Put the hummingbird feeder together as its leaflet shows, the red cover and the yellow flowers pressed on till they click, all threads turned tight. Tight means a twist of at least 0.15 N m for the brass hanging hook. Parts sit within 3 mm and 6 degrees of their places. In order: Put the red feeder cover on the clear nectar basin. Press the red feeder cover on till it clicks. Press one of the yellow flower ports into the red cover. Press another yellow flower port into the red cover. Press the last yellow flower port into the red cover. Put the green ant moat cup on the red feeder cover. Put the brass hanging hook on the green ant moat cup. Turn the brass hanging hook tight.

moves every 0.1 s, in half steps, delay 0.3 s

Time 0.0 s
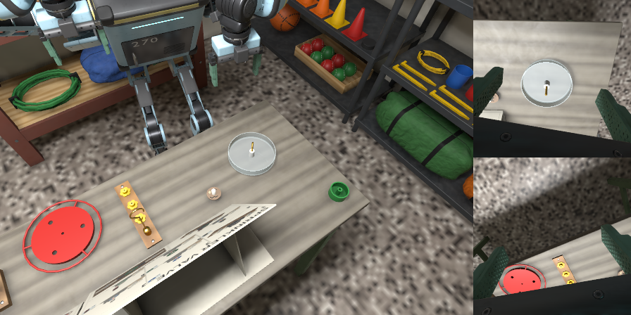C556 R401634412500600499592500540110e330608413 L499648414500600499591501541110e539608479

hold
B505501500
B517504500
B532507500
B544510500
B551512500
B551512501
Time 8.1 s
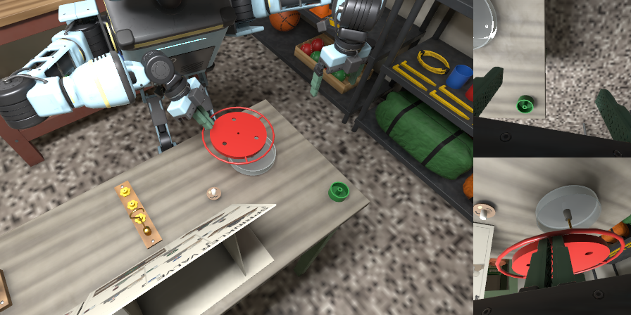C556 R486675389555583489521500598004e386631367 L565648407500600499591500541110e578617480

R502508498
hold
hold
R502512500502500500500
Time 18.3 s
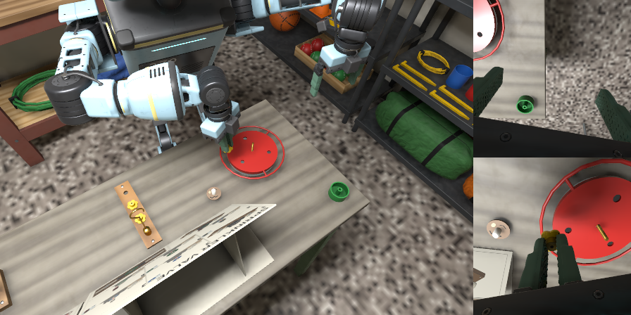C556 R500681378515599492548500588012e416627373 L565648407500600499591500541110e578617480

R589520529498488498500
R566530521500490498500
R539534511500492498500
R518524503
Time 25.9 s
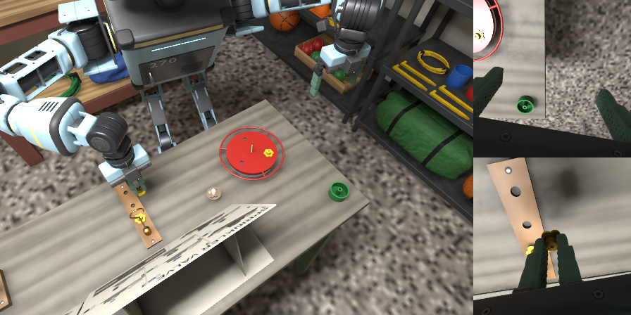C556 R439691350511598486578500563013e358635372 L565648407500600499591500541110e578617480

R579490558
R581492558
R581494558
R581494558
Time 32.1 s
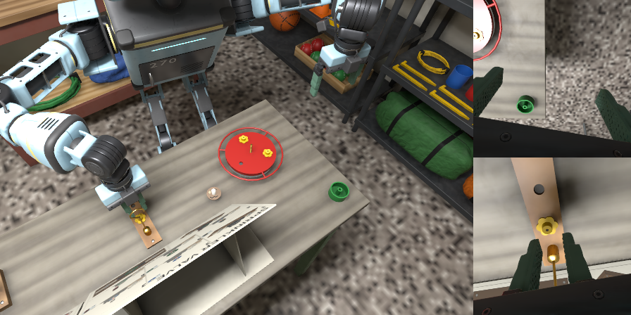C556 R435696332510599487578500563025e360639371 L565648407500600499591500541110e578617480

R500502500500500498500
R500516500
R500532498
R500536498
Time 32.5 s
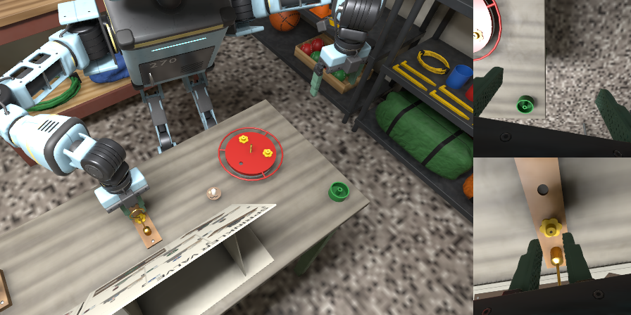C556 R435696332510599487578500563025e359639371 L565648407500600499591500541110e578617480

R500530500
R500516500
hold
hold
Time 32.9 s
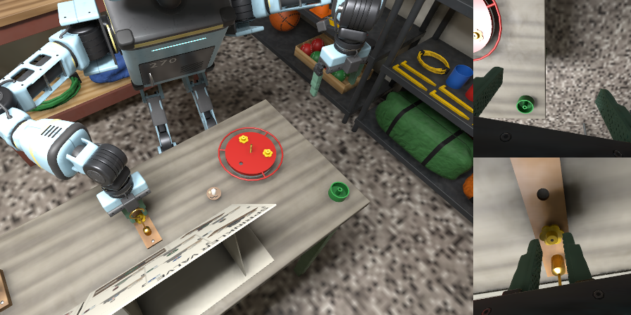C556 R435702332511599487578500563025e360642371 L565648407500600499591500541110e578617480

R500500500500502500474
hold
R500500500500500500500
hold
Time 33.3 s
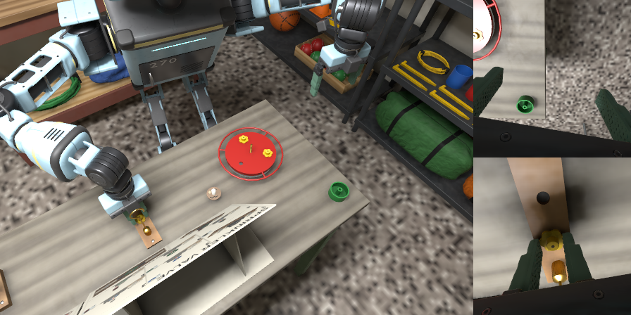C556 R435704332511598487578500563024e360642371 L565648407500600499591500541110e578617480

hold
hold
R500484500e502488500
R502468504e498480502
R509456517e500474502
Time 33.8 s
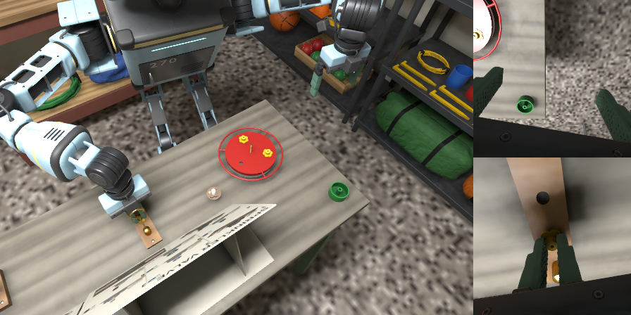C556 R435704332511598487578500563013e360642371 L565648407500600499591500541110e578617480

R523450532e508476499
R542454549e524480494
R559466562e535480491
R569476561e551480488
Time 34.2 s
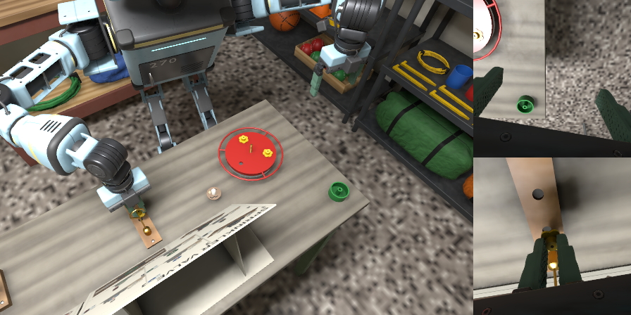C556 R438695335511598486578500563013e360637371 L565648407500600499591500541110e578617480

R573484558e559484487
R579486556e565484489
R582488552
R584492548
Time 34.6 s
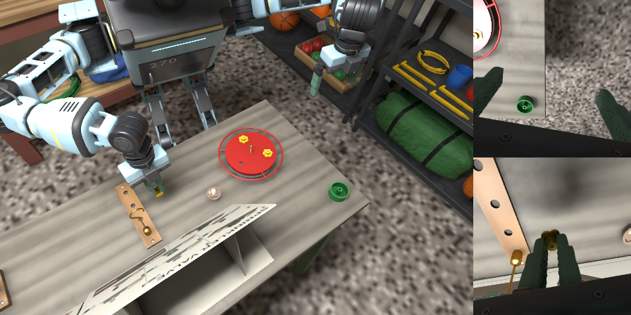C556 R452689349511598486578500563013e370633369 L565649407500600499591500541110e578618480

R586492545
R586494545
R586496543
R588498541500500500500
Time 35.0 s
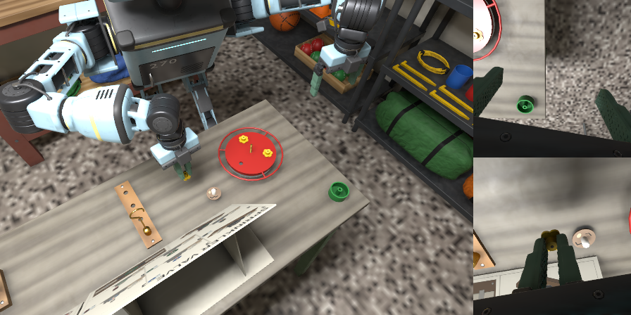C556 R471687359511598486578500563013e388631367 L565648407500600499591500541110e578618480

R588498541e588494517
R586500541e586490523
R581504538
R565510531
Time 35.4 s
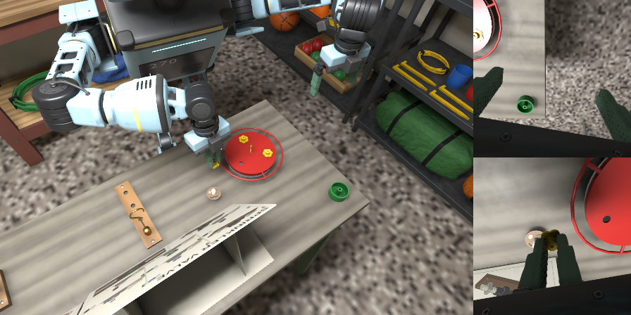C556 R490686369511599487578500563013e408630370 L565648407500600499591500541110e578618480

R544514521
R521510510
hold
hold
